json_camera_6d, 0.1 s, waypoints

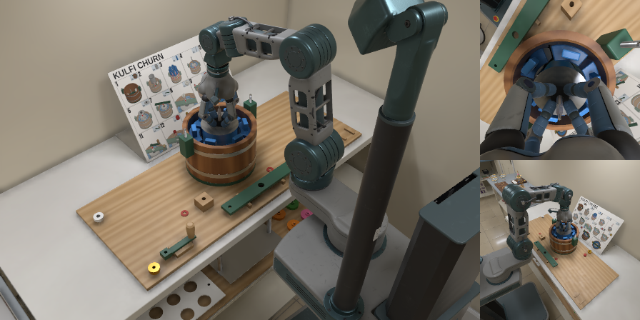R -60 -120 1400, 0 73 68, -66 -51 55, 25, tips 0 -22 155, 22 0 156, 0 22 156, -22 0 156. Base. Camera 1039, 0 -74 -68
{"arm": {"position": [-0.060, -0.120, 1.400], "rotation": [-0.750, 0.447, -0.489, -0.662, -0.511, 0.548], "gripper": 0.025, "thumb": [0.000, -0.022, 0.155], "index": [0.022, 0.000, 0.156], "middle": [0.000, 0.022, 0.156], "ring": [-0.022, 0.000, 0.156]}, "base": [0.000, 0.000, 0.000]}

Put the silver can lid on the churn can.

{"arm": {"position": [-0.060, -0.120, 1.400], "rotation": [-0.744, 0.449, -0.496, -0.669, -0.506, 0.545], "gripper": 0.017, "thumb": [0.000, -0.023, 0.155], "index": [0.023, 0.000, 0.156], "middle": [0.000, 0.023, 0.156], "ring": [-0.023, 0.000, 0.156]}, "base": [0.000, 0.000, 0.000]}
